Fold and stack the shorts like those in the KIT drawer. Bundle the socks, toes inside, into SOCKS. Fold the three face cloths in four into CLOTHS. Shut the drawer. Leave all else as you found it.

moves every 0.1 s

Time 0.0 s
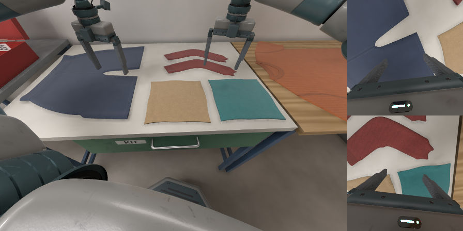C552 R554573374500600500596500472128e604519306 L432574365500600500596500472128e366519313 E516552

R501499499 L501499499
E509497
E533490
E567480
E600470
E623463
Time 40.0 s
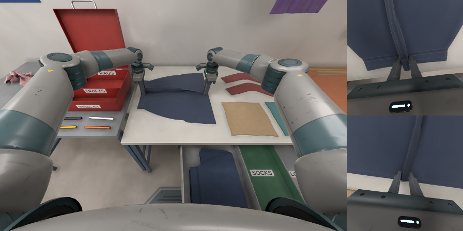C552 R556641408500600500499500600026e593557332 L448641407501600500501500400026e411553333 E500551

R500501498500500500493 L499502498500500501493
hold
R501501498
hold
R501501498499500499493 L499502499500500500493
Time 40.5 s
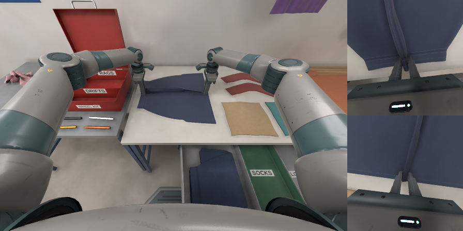C552 R556641408499600501499499600014e593557332 L448641407500600500501500400014e411553333 E500551

hold
L499502498
R500501499500500500500
hold
hold
R501501498500500500494 L499502498500500500494
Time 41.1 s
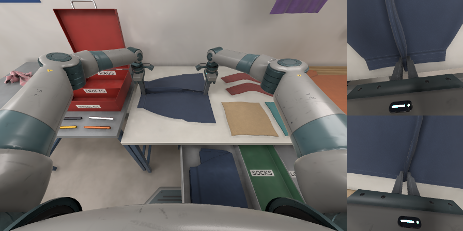C552 R556641408500600500499500600014e592557332 L448641407500600500501500400013e410553333 E500551

hold
hold
hold
R501501498500500500495
hold
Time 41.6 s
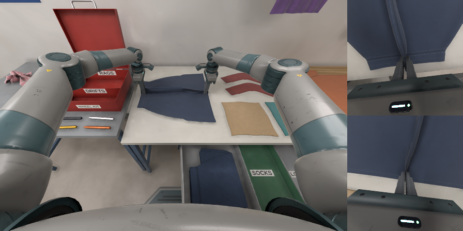C552 R556641408500600500499500600004e593557332 L448641407501600501501501400008e410553332 E500551

hold
hold
hold
R501501498499500499490
hold
hold
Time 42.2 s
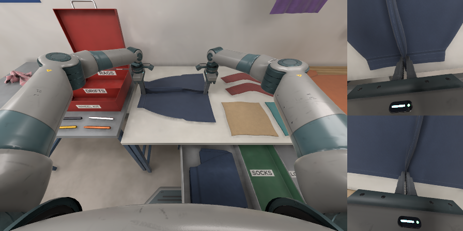C552 R556641408500600500499500600004e592557332 L448641407501600501501501400008e410553332 E500551

hold
hold
R501501498500500500500
hold
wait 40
R501493499 L499494498
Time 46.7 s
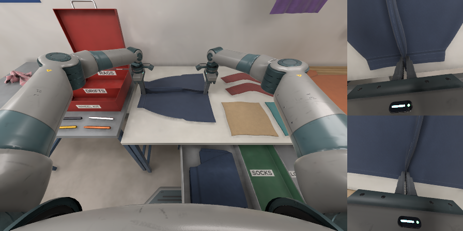C552 R556641408500600500499500600004e592557332 L448641407501600501501501400008e410553332 E500551

R501484499 L499485498
R501476499 L499477499
R500472498e498483501 L499472499
R500470498e498483500 L499471498
R500471498 L499471498
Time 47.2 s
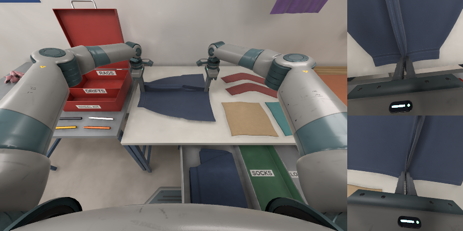C552 R556634408500600500499500600004e594553331 L448634407501600500501500400007e409549332 E500551

R500472498 L500472499
R501474499 L500474499
R501480499 L500480498
hold
hold
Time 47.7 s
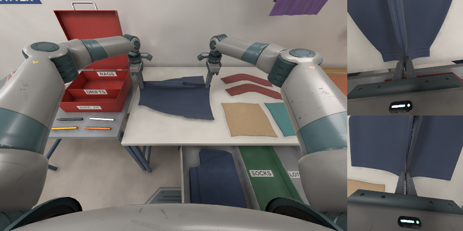C552 R556627408500600500499500600004e594549331 L448627407500600500501500400007e408545331 E500551

hold
hold
R500498498 L500498499
R500494498e495498502 L500494499e507499503
R500486498e495490502 L500486499e507491503
R500477498e495480502 L500477498e507481503
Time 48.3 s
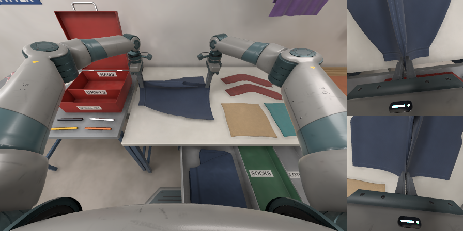C552 R556626407500600500499500600004e594549331 L448626407500600500501500400007e408544331 E500551

R500470498e495477502 L500470498e506477502
R500471498e495478502 L500471498e506478502
R500474499e494481502 L499474498e506481503
R500478499e494483502 L499478499e506483503
R500476499e494479502 L499475499e506480503
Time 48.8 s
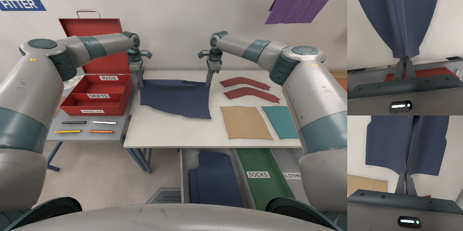C552 R556624408500600500499500600004e594548331 L448624407500600500501500400007e408543331 E500551

R500474498e495477502 L500473499e506478503
R500474498e494476502 L500474498e506478503
R501481498e494482502 L500481497e506483503
hold
hold
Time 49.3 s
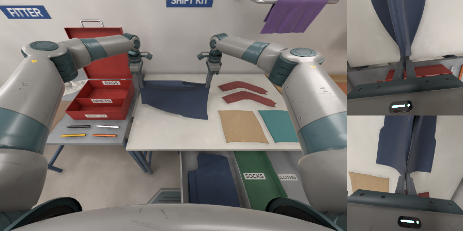C552 R556626408500600500499500600004e594549331 L448626407500600500501500400007e408544331 E500551

hold
hold
hold
R500497498
hold
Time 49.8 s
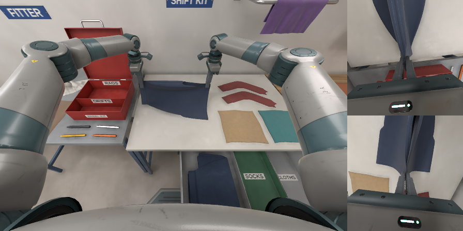C552 R556626407500600500499500600004e594549331 L448626407500600500501500400007e408544331 E500551

hold
R500490500502500500500 L499490500501500501500
R500476501504500500500 L499476501503500501500
R500463502505500500500 L500463502505500500500
R500456502506500500500 L500455502506500500500
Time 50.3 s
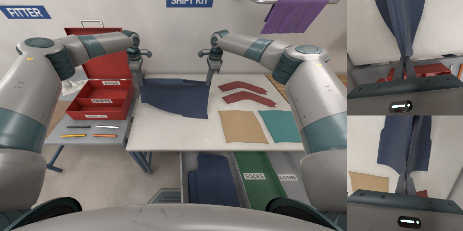C552 R556621408500600503499497600004e596546330 L448621407500600503501503400007e407541330 E500551

R500453502506500499500 L499453502506500500500
R500453503506500499500e503476497 L499453503506500500500e497476495
R500454504506500499500e501475497 L500454503506500500500e499474496
R500454504506500500500 L500453503506500500500
R500453503507500500500 L499453503506500500500
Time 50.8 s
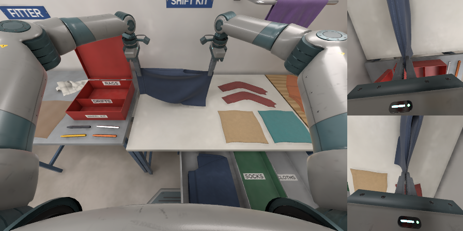C552 R556605410500599510499490599004e599536328 L448605409500599510501510401007e403531328 E500551

R500453503507500500500 L499453503506500500500
R500462502 L500462502505500500500
R500475501503500500500 L500476500
hold
hold
